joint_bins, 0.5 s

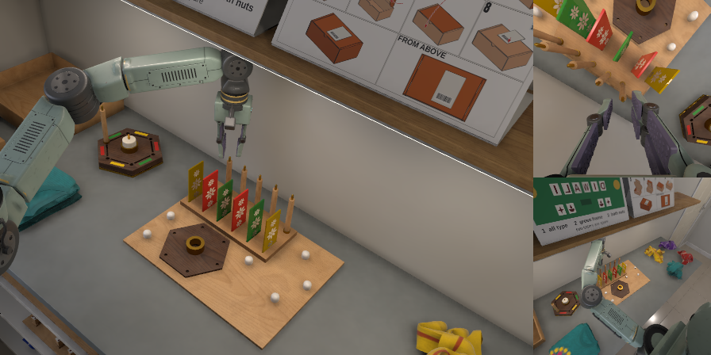R joints -26 109 85 69 74 101 101, 817 -111 176, 0 0 -100, -55 84 0, 29. Torso joints 611. Base. Camera -29 -775 1025, 63 41 -66, 61 -79 9

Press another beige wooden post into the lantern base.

125 120 132 138 133 119 124 62 128 128 128 128
